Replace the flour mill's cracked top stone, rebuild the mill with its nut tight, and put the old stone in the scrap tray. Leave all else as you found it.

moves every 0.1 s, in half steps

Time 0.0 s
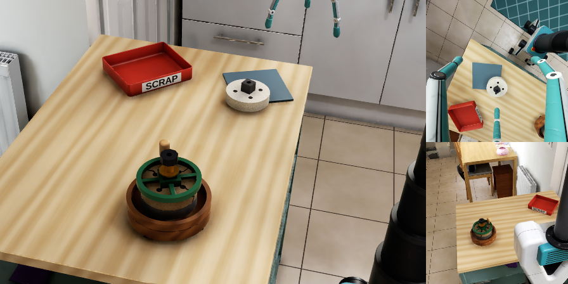C537 R565678613501600500478500402175t500404700i583548700m417548700e648610652

R504502497
B499499503
B497497511
B494493523
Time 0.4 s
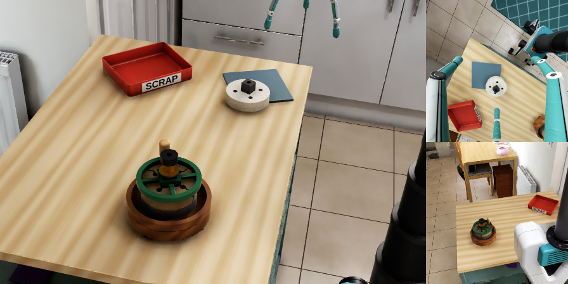C537 R564678612501600500480500402175t500404700i583548700m417548700e647610653

R504500499 B491490535
B489487546
B486484556
B484481565
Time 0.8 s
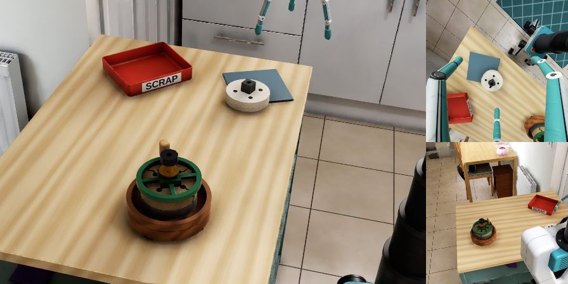C537 R556678606501600500494500400175t500404700i583548700m417548700e634610658

B483479572
B482477577
B481476581
B480476583
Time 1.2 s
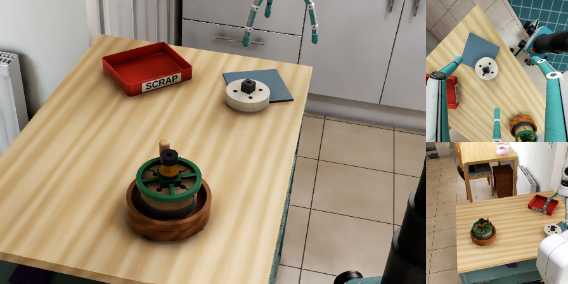C537 R544678595501600500516500401175t500404700i583548700m417548700e610610662

B480476582
B481476580
B482477577
B483479572
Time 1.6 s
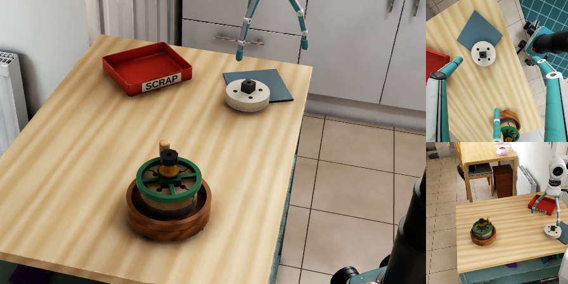C537 R537678583501600500538500408175t500404700i583548700m417548700e584611661

B484481566
B486484556
B489488545
B492491534
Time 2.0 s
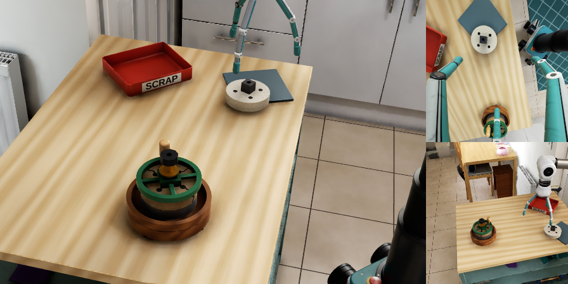C537 R531678572501600500552500415175t500404700i583548700m417548700e562614654

B495494523
B497497511
hold
hold
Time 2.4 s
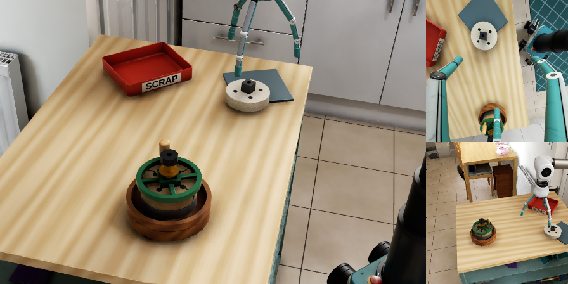C537 R531678569500600500555500416175t500404700i583548700m417548700e558614652

R492498480t500501500i499499500m501499500 B500500500
R478496459t500507500i494497500m506497500
R456492424t500512500i490494500m510494500
R442490396t500511500i490495500m510495500
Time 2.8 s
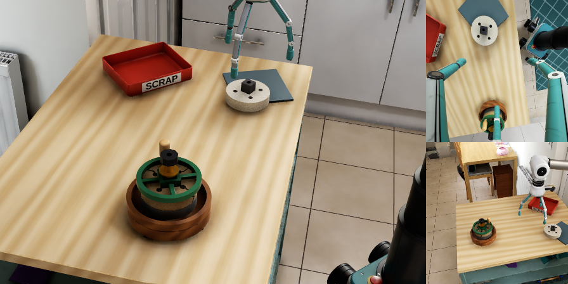C537 R527677563501600500555500416159t500414700i574543700m426543700e553619647

R430486371t500511500i491495500m509495500e410572369
R422486358t500505501i494497501m506497501e412538362
R418484350500500503500t500518502i478487503m522487503e417502359
R417482349t500502499i498499499m502499499e426476363
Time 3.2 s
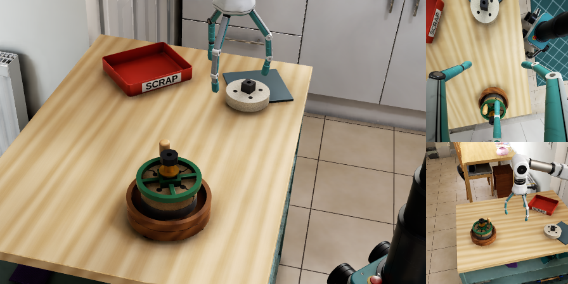C537 R514676542501600500554499416122t500430701i557533702m443533702e539627626

R417482349t500508500i490494500m510494500e436464363
R414482349t500493499i510505498m490505498e446462360
R414482349e456470352
R415482350t500494499
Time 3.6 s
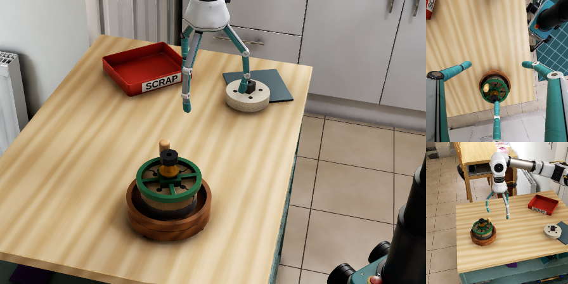C537 R500673519501600501554500416138t500424700i565537700m435537700e529621603

R420484358
R429486370
R443490395
R458492421
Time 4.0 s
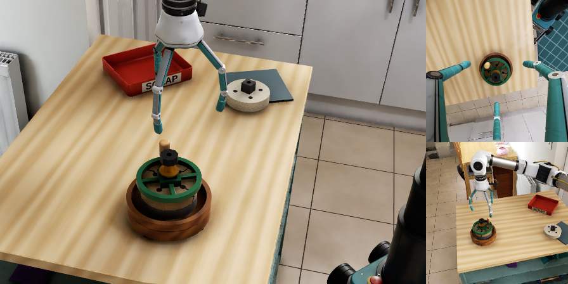C537 R489671499501600501554500416140t500423700i566538700m434538700e526618580

R475494452
hold
hold
R502500497
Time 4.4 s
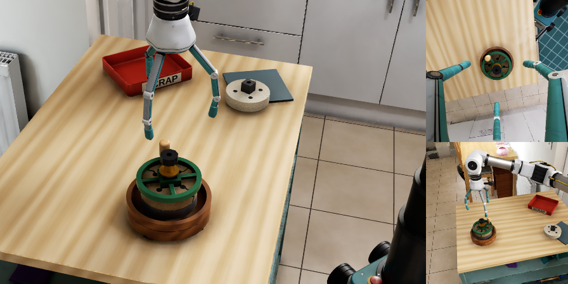C537 R486670495500600501554500416140t500423700i566538700m434538700e526616573

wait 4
R507500497
R508500499
hold
hold
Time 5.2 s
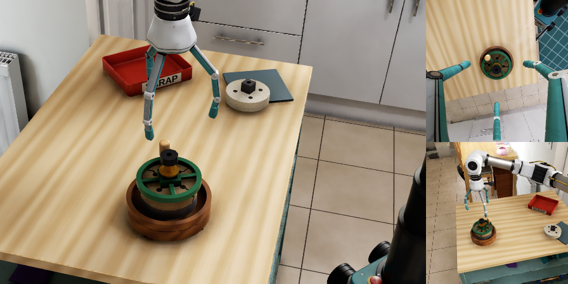C537 R486670495500600500555500416140t500423700i566538700m434538700e526616573

R506500499
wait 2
R502512497499514502500t500504500i497499500m503499500
R500524497499528502500t500510500i492496500m508496500
R500542497500540500500t500512500i490495500m510495500
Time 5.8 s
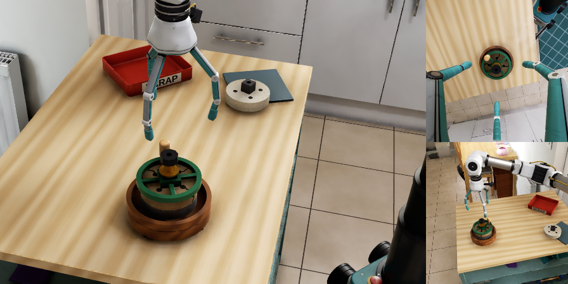C537 R486671495500600500552500415136t500426700i564537700m436537700e526617573

R501554498500546500500t500512500i491494500m509494500
R501562498500548500500t500512500i490494500m509494500
R503566500500548500500t500512500i490494500m510494500
R503568500500548500500t500512500i490495500m510495500
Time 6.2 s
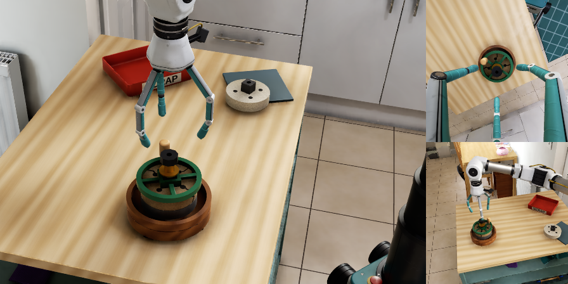C537 R486680495500600500527500404100t500445700i549528700m450528700e526621573

R503568500500548500500t500512500i490494500m510495500
R506566499500548500500t500512500i490494500m510494500
R506560499500548500500t500510500i490494500m510494500
R506550499499548502500t500505500i495498500m509495500
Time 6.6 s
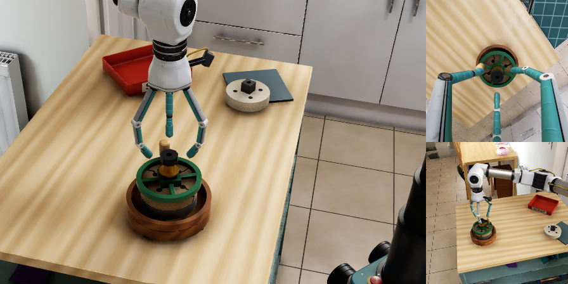C537 R486690495500600500502500400070t500461700i537521700m463521700e527626574

R504538501499546502500t500503500i495497500m505497500
R504524498499534502500t500504499i496498499m503498499
R504512498500520500500t500510498i488493498m510494498
Rt500499500i499499500m501500500
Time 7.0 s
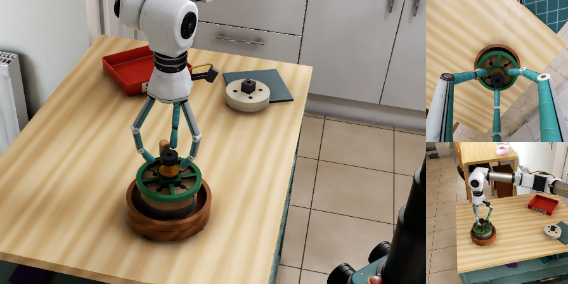C537 R485695495499600500483500402058t500465699i531518699m469518699e528629574

R506500499t500496501
Ri505503501m495503501
hold
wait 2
R503500500500496500500t500506500i495497500m505497500
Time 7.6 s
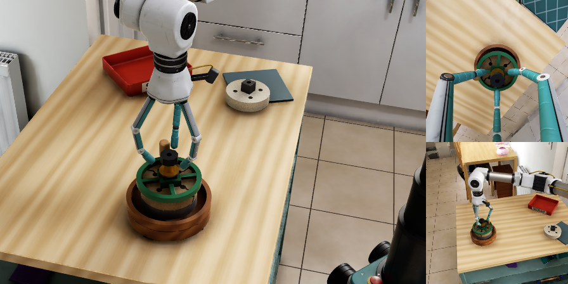C537 R486695495500600500481500402060t500464700i531518700m469518700e528629574

R501500498500492500500t500511500i490494500m510494500
R501500498500486500500t500512500i489494500m510494500
R504500498500476500500t500512500i489494500m511494500
R504500498500440500500t500503499i496498499m504497499
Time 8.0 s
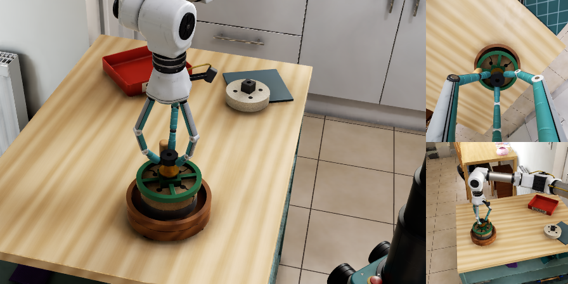C537 R485695495500600500485500401036t500476700i521512700m479512700e528629574

R504500498500398500500t500508497i489493496m511493496
R503500500500364500500t500515494i482488492m520490492
R503498500502348501500t500517495i480486492m522490492
R503498500499340502500t500516495i480486492m522490492
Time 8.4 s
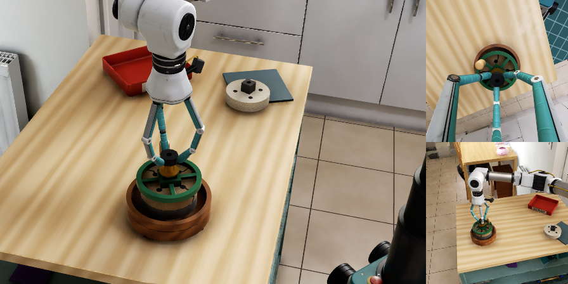C537 R485695494500600500545500411029t500480698i518512699m481510699e527628574

R504498498500338500500t500516495i480485492m523490492
R504498498500338500500i479485491
R504498498502338501500t500517495m523489491
R504498498502338501500i478484491m524489491
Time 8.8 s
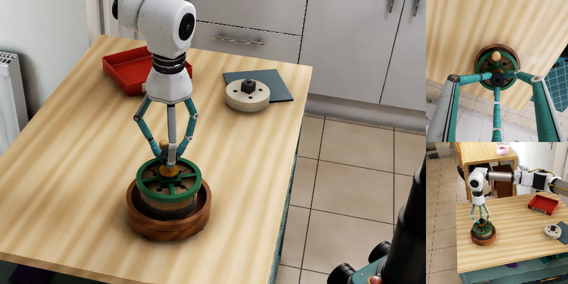C537 R485695494500600500597500475029t500480698i518512699m482510699e527626574

R504498498500336500500
R504498498500336500500t500518494i477483490m525488490
R504498498500336500500
R506498499500336500500
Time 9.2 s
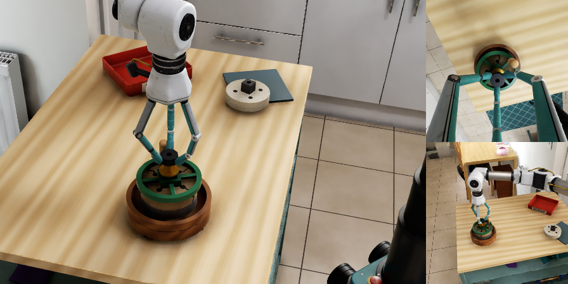C537 R485695494500600500582500557029t500480698i518511699m482511699e527624574

R506498499500338500500
R506498499500338500500
R506498499500338500500
R506500499500336500500
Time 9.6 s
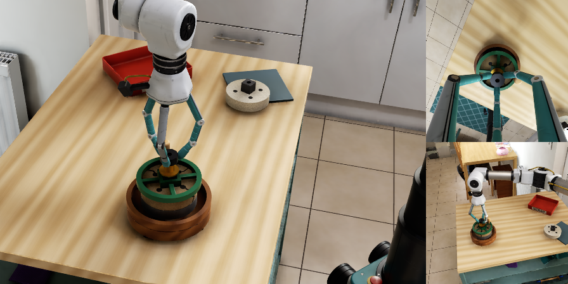C537 R485695494500600500510500599029t500480698i518511699m482510699e527623574

R506500499500336500500
R504498501500336500500
R504498501500336500500
R504500501500338500500
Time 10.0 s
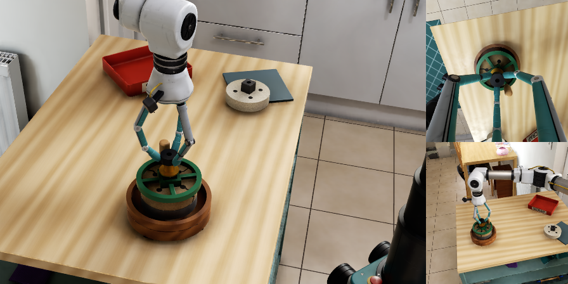C537 R485695494500600500431499572029t500480698i518511699m482510699e526622574

R504500501500338500500
R503500500500338500500
R503500500500336500500
R503500500500336500500
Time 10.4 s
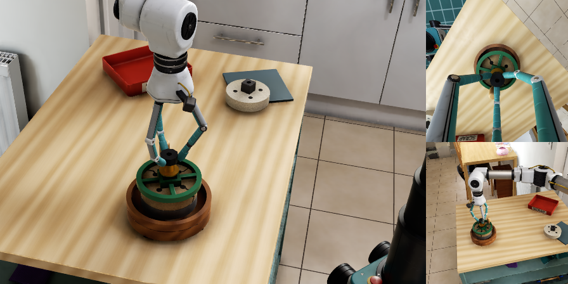C537 R485695494500600500400500495029t500480698i518511699m482510699e526621575

R503500500500344500500t500517495i477483490m525489490
R504500498502384501500
hold
hold
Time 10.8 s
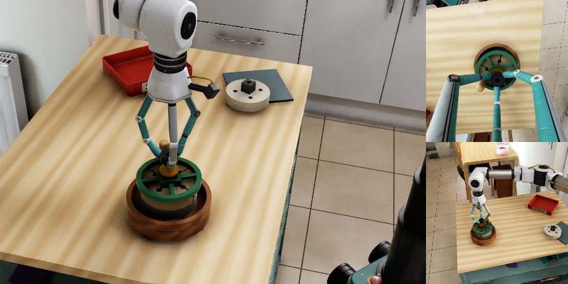C537 R485695494499600500426499433029t500479698i519510699m482510698e526620575

R506500499500490500500
hold
hold
hold
R506500499500504500500t500513496i482488493m519492494
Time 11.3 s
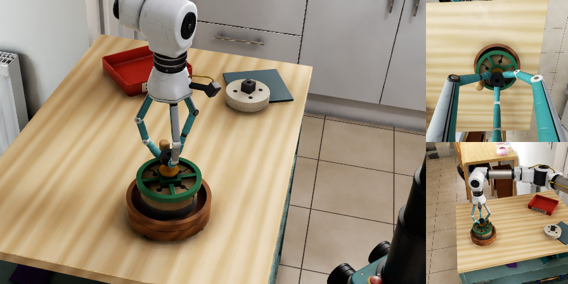C537 R485695495499600500428499430029t500480698i519510699m482511698e526620575

R506500499500508500500t500504499i494496498m506497498
R506500499500512500500t500499500i501500500m499500500
R506500499500522500500t500499500i501500500m499500500
R504500498500560500500t500498500i501501500m499500500
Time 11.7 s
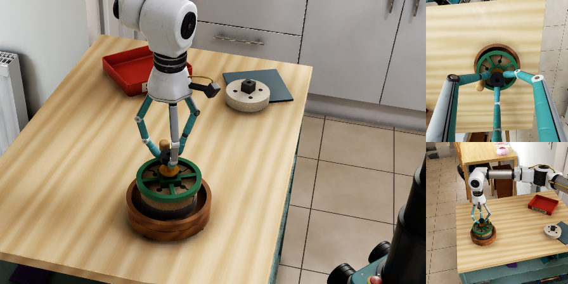C537 R485695494500600500425500434033t500478698i521511699m480512699e526620575

R504500498500602500500t500498500i501501500m499501500
R504500498500636500500t500496500i503502500m497501500
R504500498500654500500
R504500498500660500500m497501500
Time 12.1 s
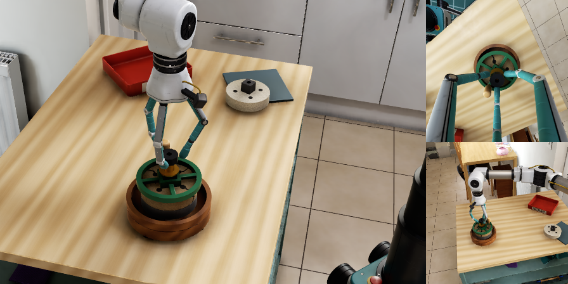C537 R485695494500600500402500478039t500474698i523513699m478513699e526621575

R504500498500662500500t500499500i501501500m498501500
R504500498500662500500t500498501i501501500
R506500499500664500500m499501500
R506500499499664502500
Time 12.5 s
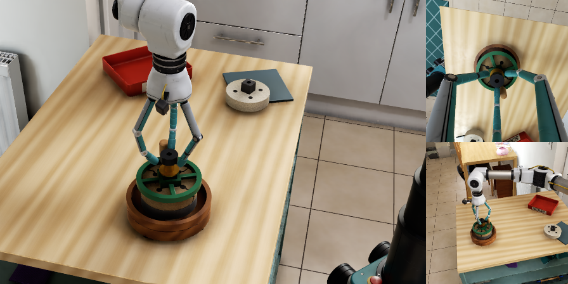C537 R485695494500600500426500567044t500471699i525514699m476514699e526621574

R506500499499664502500
R503500500499662502500
R503500500500662500500
R503500500500662500500
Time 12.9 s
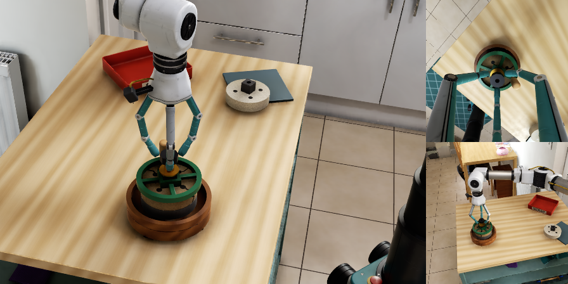C537 R485695494500600500503500600044t500471699i525514699m476515699e527623574

R503500500500664500500
R503500500500664500500
R504500501500664500500
R504500501500664500500
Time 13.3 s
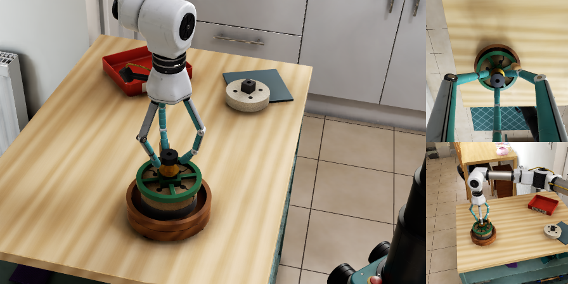C537 R485695494500600500578500563044t500471699i525514699m476515699e527624574

R504500501500664500500
R504500501500662500500
R504500501500662500500e505522494
R504498501499662502500
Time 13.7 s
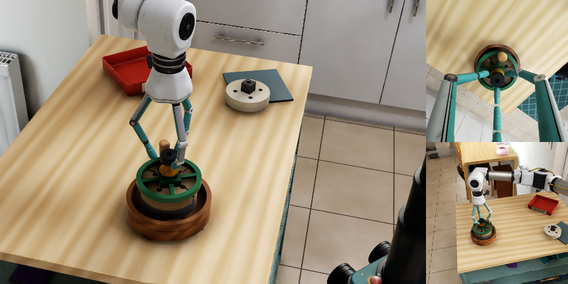C537 R485695494500600500598500482044t500471699i525514699m476515699e527625574

R504500501500664500500
R504500501500664500500
R506500499500664500500
R506500499500662500500
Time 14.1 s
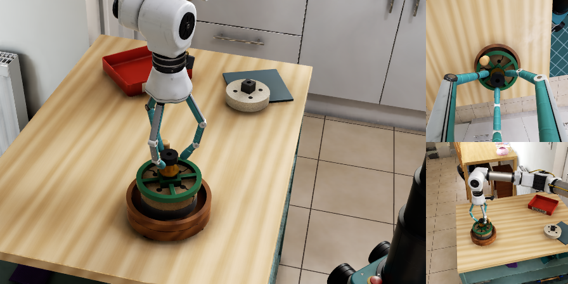C537 R485695495500600500550500413044t500471699i525514699m476515699e527628574

R506500499500654500500
R506500499500616500500
hold
hold
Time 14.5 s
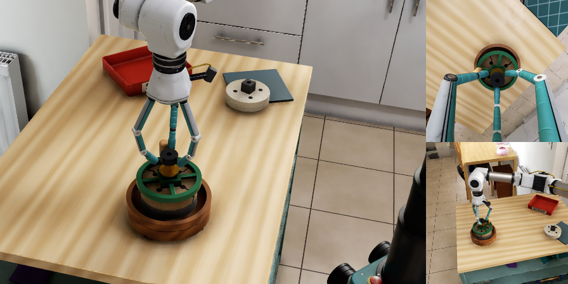C537 R485695495500600500484500401044t500471699i525514699m476515699e528629574

hold
hold
hold
R506498499500496500500t500503500i498499500m501499500
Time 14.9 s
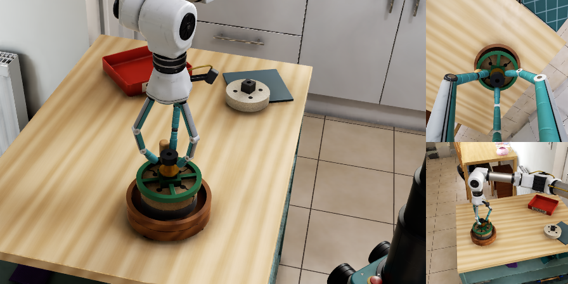C537 R485695494500600500480500402044t500471699i525514699m476515699e528629574

R503498500500492500500t500508500i493496500m506496500
R503498500500488500500t500502500i499500500m501499500
R503500500500478500500t500506498i493496498m507496498
R503500500500440500500t500513496i484491495m516491495
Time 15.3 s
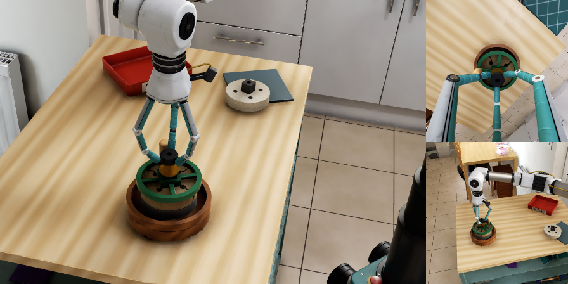C537 R485695494500600500488500401032t500478698i520512699m481511698e528629574

R504500498500398500500t500520494i475486491m524486492
R503500500500364500500t500515496i480488493m519490494
R503500500500346500500t500513497i484489495m516492495
R503500500500340500500
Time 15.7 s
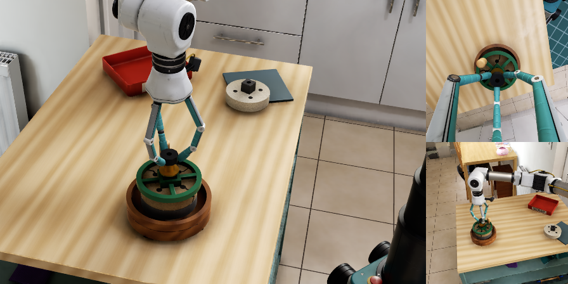C537 R485695494500600500553500415030t500479698i519512699m482510698e527628574

R504500498500338500500
R504500498500338503500i483488494
R504500498499338502500
R504500498500336500500
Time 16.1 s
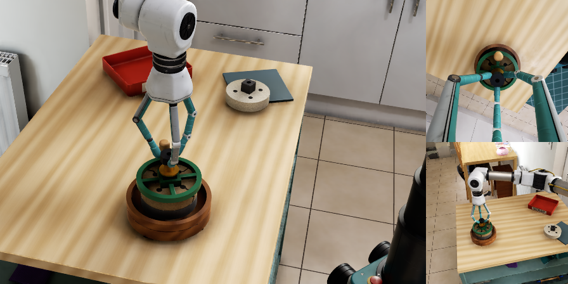C537 R485695494500600500599500485030t500479699i519512699m482511698e527626574

R504500498500336500500
R504500498502336501500
R504500498502336501500m517491495
R504500498500338500500
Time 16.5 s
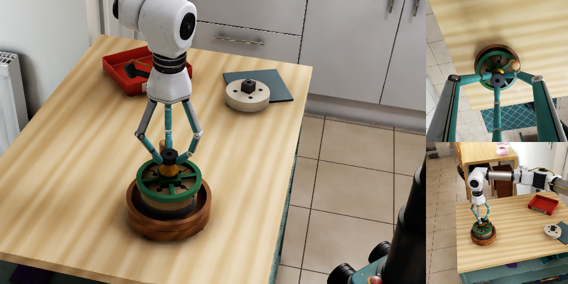C537 R485695494500600500576500565030t500480699i519512699m481511699e527624574

R504500498500338500500t500512496
R506500499500338500500m517491494
R506500499500336500500t500512496i482487493m519490493
R506500499500336500500t500514495i480485492m522489492
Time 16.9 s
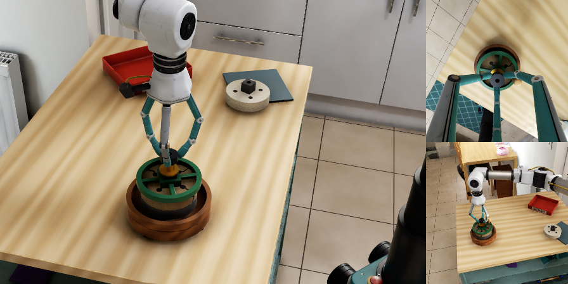C537 R485695494500600500500500600030t500480698i519512699m481511699e527623574

R506500499500336500500t500512497i484487494m517491494
R504500501500336500500
R504500501500336500500
R504500501500336500500t500513496i482487493m519491494
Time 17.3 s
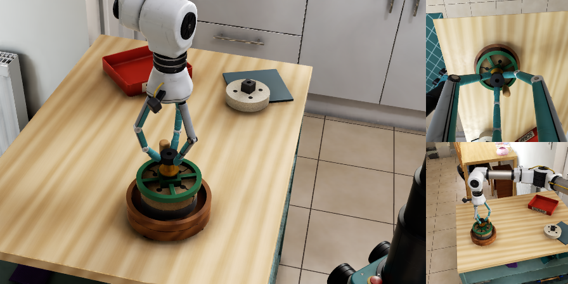C537 R485695494500600500424500565030t500479699i519511699m481510698e526622574

R506500499500338500500t500512496i484489494m517492494
R506500499500338500500
R504500501500338500500
R503500500500336500500
